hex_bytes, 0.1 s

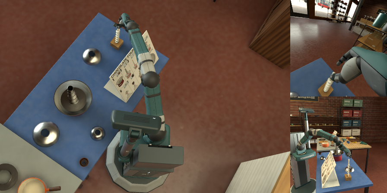R 68 1830 1064, -38 92 8, 19 0 98, 20, tips 15 22 125, 16 71 125, 6 44 75. Base. Camera 2131, 12 95 30, 99 -13 0

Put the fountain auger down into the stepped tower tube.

7CB7F6879800800800D947FE85A7F28017D37FF800800800800800800
